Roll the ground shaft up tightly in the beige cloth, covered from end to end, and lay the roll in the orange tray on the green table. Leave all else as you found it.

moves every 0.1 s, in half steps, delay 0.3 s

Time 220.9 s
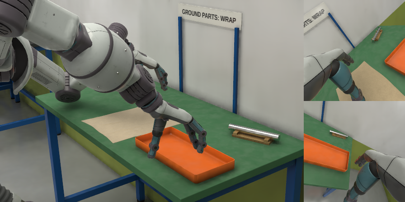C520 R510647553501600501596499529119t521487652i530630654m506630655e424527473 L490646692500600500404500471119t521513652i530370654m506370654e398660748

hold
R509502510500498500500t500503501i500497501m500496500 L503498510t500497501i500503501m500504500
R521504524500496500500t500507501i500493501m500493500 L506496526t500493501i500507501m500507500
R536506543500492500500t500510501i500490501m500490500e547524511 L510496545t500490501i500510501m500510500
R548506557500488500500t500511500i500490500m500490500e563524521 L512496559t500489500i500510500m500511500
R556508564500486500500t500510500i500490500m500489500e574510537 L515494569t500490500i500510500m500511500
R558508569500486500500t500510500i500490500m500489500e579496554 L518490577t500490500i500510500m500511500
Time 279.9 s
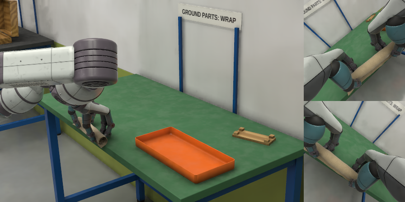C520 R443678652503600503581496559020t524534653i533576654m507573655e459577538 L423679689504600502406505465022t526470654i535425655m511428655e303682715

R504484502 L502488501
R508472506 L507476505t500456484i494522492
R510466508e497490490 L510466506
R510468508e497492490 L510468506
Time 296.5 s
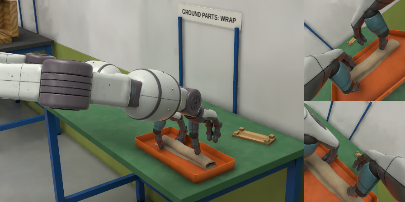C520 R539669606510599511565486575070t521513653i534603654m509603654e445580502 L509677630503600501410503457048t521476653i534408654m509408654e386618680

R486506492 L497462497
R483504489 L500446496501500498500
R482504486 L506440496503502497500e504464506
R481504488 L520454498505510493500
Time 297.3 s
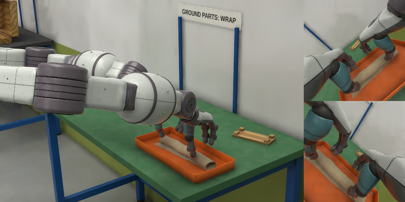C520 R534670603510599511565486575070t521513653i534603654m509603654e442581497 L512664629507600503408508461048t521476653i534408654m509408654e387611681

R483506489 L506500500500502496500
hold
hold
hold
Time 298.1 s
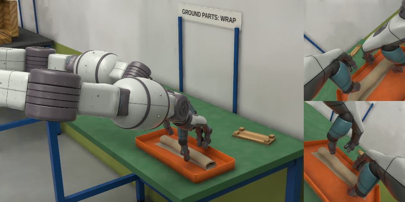C520 R530672601510599511565486575070t521513653i534603654m509603654e439583493 L518663629514599505406514468048t521476653i534408654m509408654e388611679

L498500499
hold
hold
R500480500 L490486498
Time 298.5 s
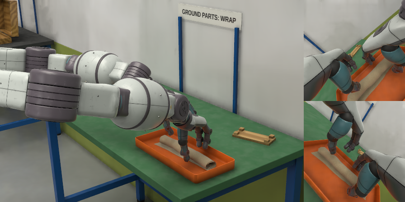C520 R529672600510599511565486575070t521513653i534603654m509603654e439583493 L518663629514599505406514468048t521476653i534408654m509408654e388611680

R500458500 L480472496
R497438497 L470460494
R496428490 L464456494e493476532
R489422478 L464452494e496462531
R485420468 L464452494e495444533
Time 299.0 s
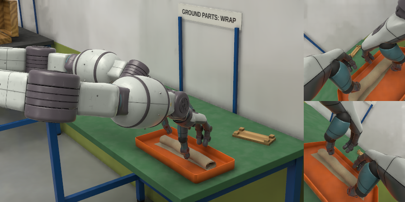C520 R529666600510599511565486575070t521513653i534603654m509603654e438582491 L515659628514599505406515468048t521476653i534408654m509408654e387610683

R483422463 L464454494e494448530
R480428464 L464456494
R486446471 L471464497
R491464481 L480472496
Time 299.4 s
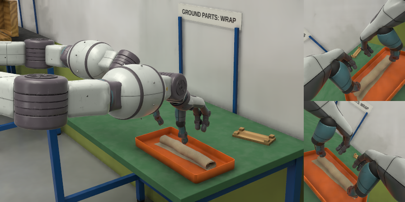C520 R527650595510599511565485574070t521513653i534603654m509603654e431585483 L508649627514599505407515468048t521476653i534408654m509408654e385600690

R497484492 L490486498
R501494498
hold
hold
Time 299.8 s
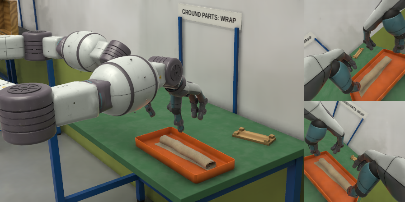C520 R524639590510599511565485575070t521513653i534603654m509603654e427588479 L502642626514599504407515468048t521476653i534408654m509408654e384598694

hold
hold
hold
hold
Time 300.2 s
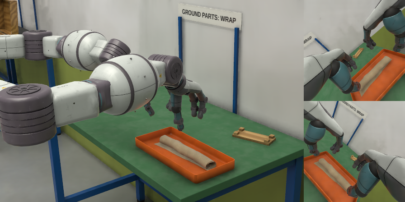C520 R524639590509599511565486575070t521513653i534603654m509603654e427588479 L502642626514599504406514468048t521476653i534408654m509408654e384597693

hold
hold
hold
hold
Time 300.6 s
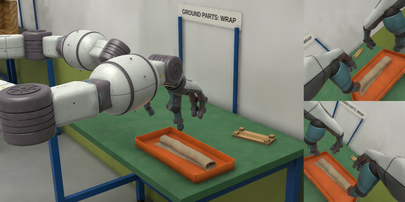C520 R524639590509599511565486575070t521513653i534603654m509603654e427588479 L502642626514599504406514468048t521476653i534408654m509408654e384597693

hold
hold
hold
hold
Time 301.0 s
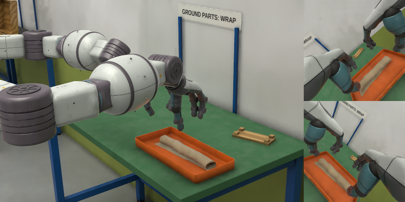C520 R524639590509599511565486575070t521513653i534603654m509603654e427588479 L502642626514599504406514468048t521476653i534408654m509408654e384597693

done
